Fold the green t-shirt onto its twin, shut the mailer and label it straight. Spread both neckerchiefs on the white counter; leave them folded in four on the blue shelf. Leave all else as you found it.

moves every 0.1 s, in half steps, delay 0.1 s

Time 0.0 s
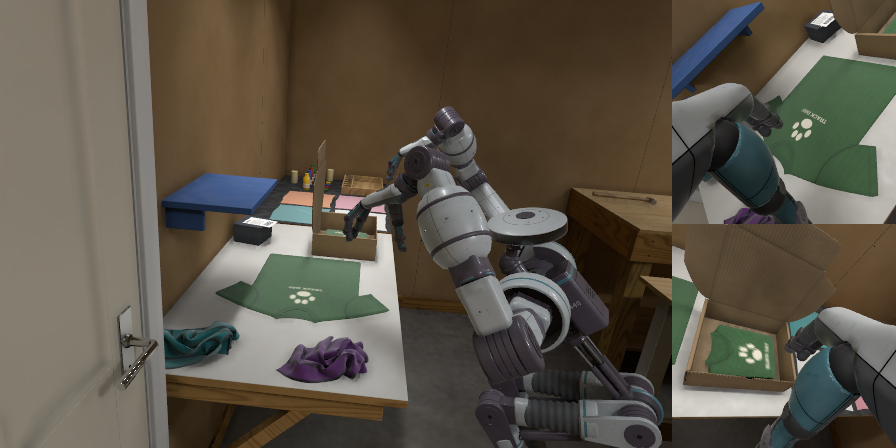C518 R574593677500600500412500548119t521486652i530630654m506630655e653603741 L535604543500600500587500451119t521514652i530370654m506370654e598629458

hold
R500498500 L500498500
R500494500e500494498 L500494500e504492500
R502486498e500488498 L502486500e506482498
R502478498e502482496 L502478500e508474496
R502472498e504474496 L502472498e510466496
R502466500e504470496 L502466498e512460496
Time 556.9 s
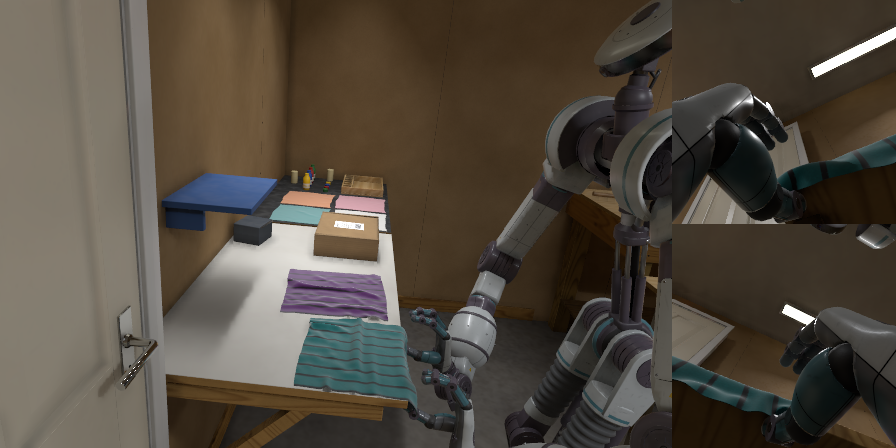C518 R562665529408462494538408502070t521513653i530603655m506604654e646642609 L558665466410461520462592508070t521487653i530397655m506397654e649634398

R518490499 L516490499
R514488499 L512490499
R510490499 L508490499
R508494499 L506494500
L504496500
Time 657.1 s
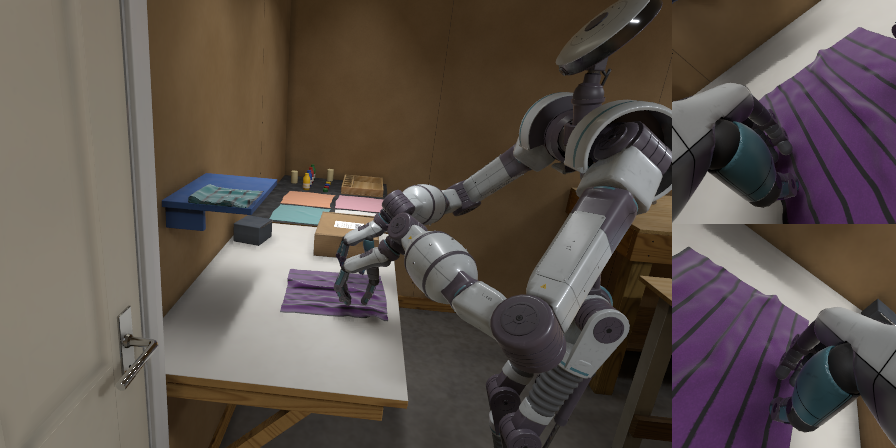C518 R527656609497600500400497507026t521535653i530581655m506582655e632611694 L526654553498600501600502492026t521465654i530418654m506419654e600612445

hold
hold
hold
L500500500500498500500
hold
hold
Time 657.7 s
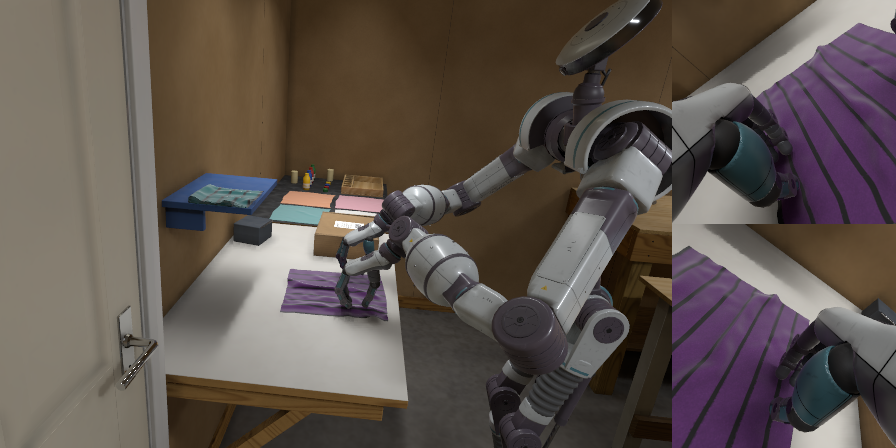C518 R527657609497600500400497507026t521535653i530581655m506582655e632611694 L527656553498600501600502493026t521465654i530418654m506419654e601613445

R498504500 L500504500
R498510500 L500512500
R500518500502500498500 L498520500498500502500
R500520500 L498522500
R498516500 L500518498
R500510500 L500512498
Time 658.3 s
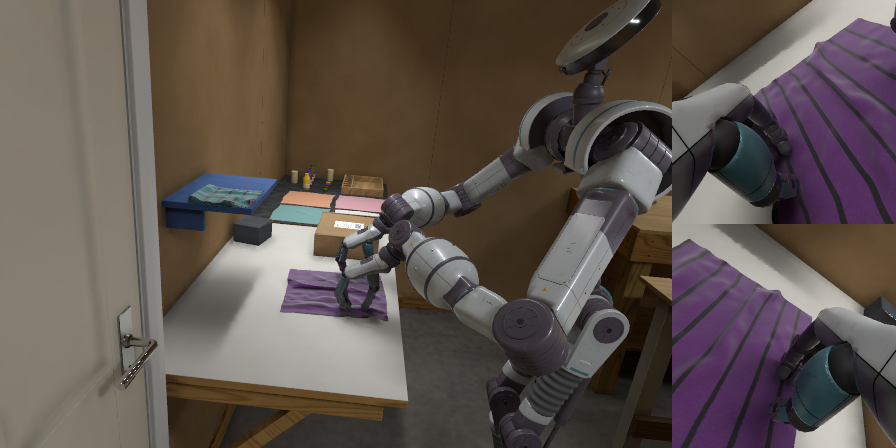C518 R527660609498600501400498507026t521535653i530581655m506582655e632612693 L527660553497600500600503493026t521465654i530418654m506419654e602614446

R500508500
R500508500
L498506498t500501500
Rt500499500
hold
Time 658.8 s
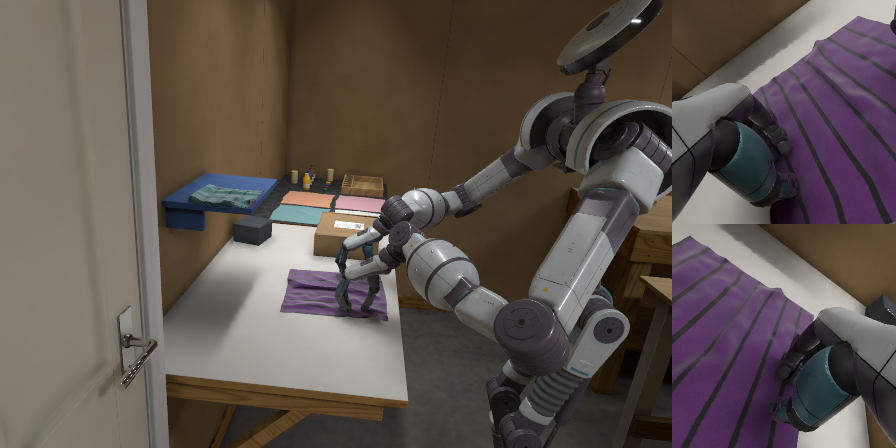C518 R527661609498600501400498507025t521536653i530581655m506582655e632613693 L527660553498600500600502493025t522464653i530418654m506419654e602614446

R498504502
Rt500498501
Rt500498501 Lt499501500
L500504498
Lt499501500
hold
Lt499502500
Rt500498500
R502506500
R506506500 L504506498t499502501
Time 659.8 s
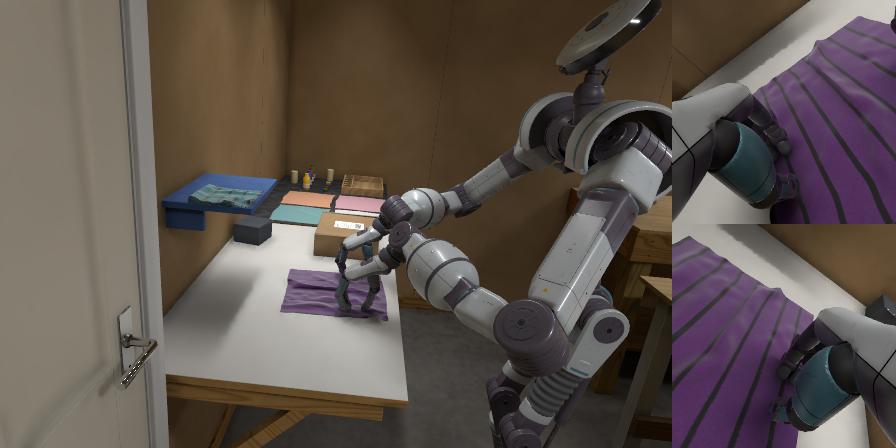C518 R527661609498600500400498507026t522535653i530581655m506582655e632613693 L527660553497600500600503493026t522465653i530418654m506419654e602614446

R512506499 L508506497t500499500i500501500m500501500
R516506499 L514506497t500496499i500503499m500502499
R520506499 L518506497t500497499i500504499
R524508498 L520506497500502500500i500502500
R528508498t500496501 L522506496t500502501
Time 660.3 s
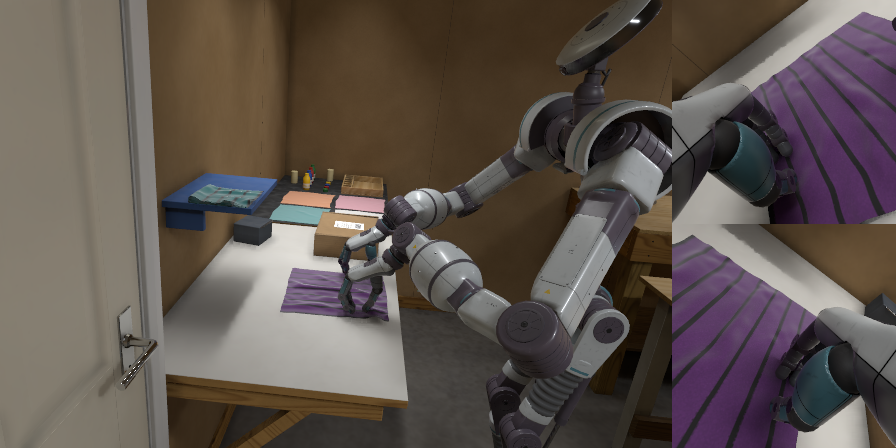C518 R530661609498600500400498507025t522536653i530581655m506582655e634613693 L530660553497600500600503493017t522459651i530422654m506420654e603615445

R530508500 L524506496
R530508500500500502500t499494502 L524506496
R530508500 L524506496t499504501
R530508498t499493502 L524508494t499505502m500501501
R530508498t499492502 L524508494i500499500
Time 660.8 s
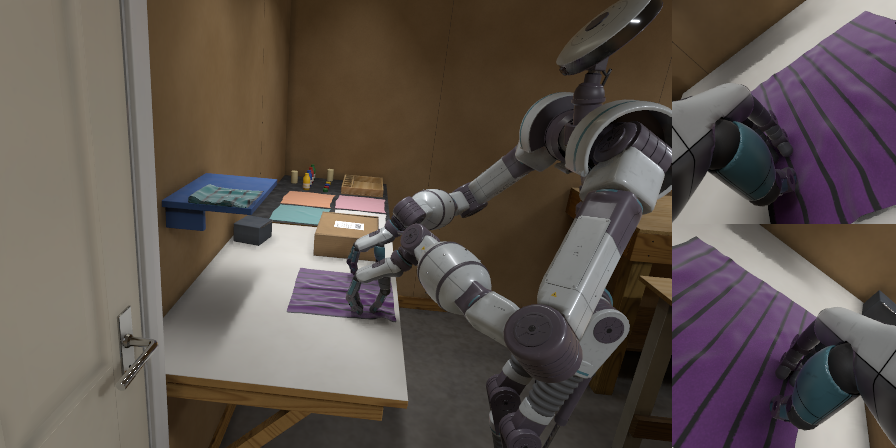C518 R537661608497600500400497507023t522538653i530581655m506582655e639613695 L535660552497600501600503492016t522458651i530421654m506421654e606615443

R530508498t499492501 L526508494
R530508500t499491501 L526508496
R530508500 L526508496i500501500
R530508500 L526508496i500501500
R530508498 L524506496
